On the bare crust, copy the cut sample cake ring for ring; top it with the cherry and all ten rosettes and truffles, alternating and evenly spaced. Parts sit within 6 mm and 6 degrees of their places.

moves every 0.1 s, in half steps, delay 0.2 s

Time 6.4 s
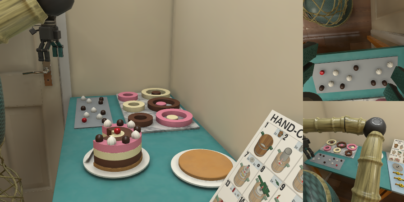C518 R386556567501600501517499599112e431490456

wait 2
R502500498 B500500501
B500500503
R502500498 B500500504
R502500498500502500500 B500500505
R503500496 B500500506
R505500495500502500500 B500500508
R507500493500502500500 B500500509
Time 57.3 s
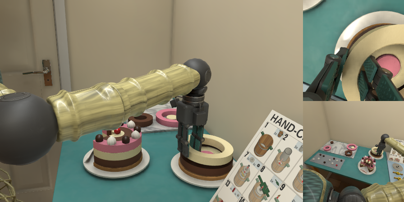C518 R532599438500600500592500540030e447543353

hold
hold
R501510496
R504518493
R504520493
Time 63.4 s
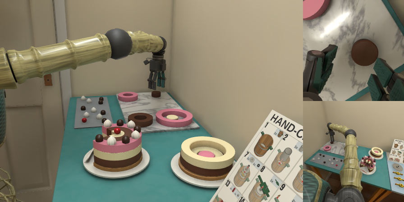C518 R510602628499600499566501575064e466532517

R502508511
hold
hold
hold
hold
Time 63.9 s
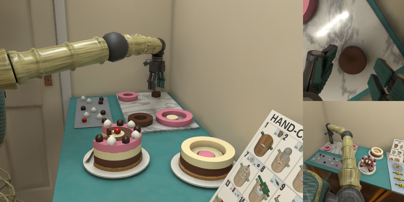C518 R510604631500600500566500575064e464534521

hold
R501500496
R503502494
hold
R500500498500498500500
hold
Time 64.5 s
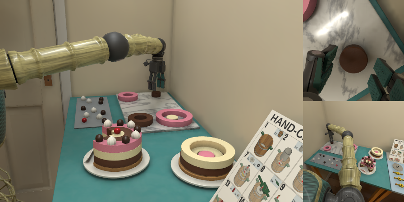C518 R511604630500600500566500575064e465534520

hold
R498512502
R497526504
R497532504
R500528500
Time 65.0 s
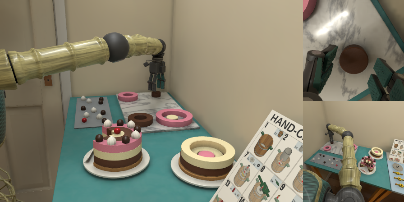C518 R510607630500600500565500576064e465536520

R500522500
R500516500
hold
hold
R498498500502500500482
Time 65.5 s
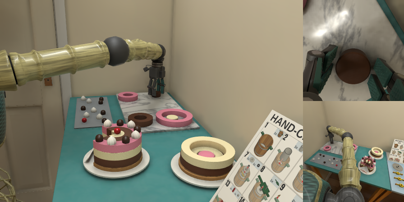C518 R510613631500600500565500576064e465539521

hold
hold
R500500500
R500498500
R501482494498500500494
R503466484
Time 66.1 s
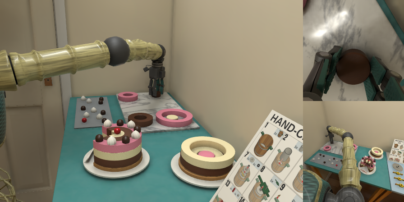C518 R510612631500600501565500576049e465538520

R509464453
R516474420
R522482396502500500500
R524486390
R522488390
